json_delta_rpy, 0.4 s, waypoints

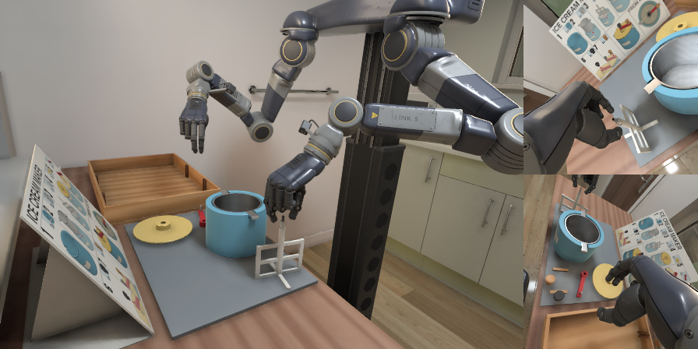R 429 -204 218, 0 1 -100, 50 87 0, 48, tips 15 15 125, 24 78 125, 6 78 126, -10 40 66, -21 39 60. L 401 203 159, 0 0 -100, -99 14 0, 16, tips 15 -25 125, 15 -68 125, 7 -44 75, -10 -41 66, -21 -39 60. Base. Camera 772 688 445, -51 -80 -31, -85 52 5

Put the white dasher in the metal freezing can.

{"right": {"position": {"x": 0.0, "y": 0.1, "z": 0.0}, "thumb": {"thumb_x": 0.1, "thumb_y": 0.1, "thumb_z": 0.0}, "index": {"index_x": -0.1, "index_y": 0.5, "index_z": 0.0}, "ring": {"ring_x": 0.0, "ring_y": -0.1, "ring_z": 0.0}, "little": {"little_x": 0.2, "little_y": 0.0, "little_z": 0.1}}, "left": {"position": {"x": 0.2, "y": 0.2, "z": -31.0}, "grip": 0.16, "thumb": {"thumb_x": 0.1, "thumb_y": 0.2, "thumb_z": 0.0}, "index": {"index_x": 0.3, "index_y": 0.4, "index_z": 0.5}, "middle": {"middle_x": 0.0, "middle_y": 0.0, "middle_z": 0.1}, "ring": {"ring_x": 0.0, "ring_y": 0.0, "ring_z": 0.1}, "little": {"little_x": 0.3, "little_y": 0.0, "little_z": 0.1}}, "base": {"forward": -0.1, "left": 0.0, "turn_left": 0.0}}
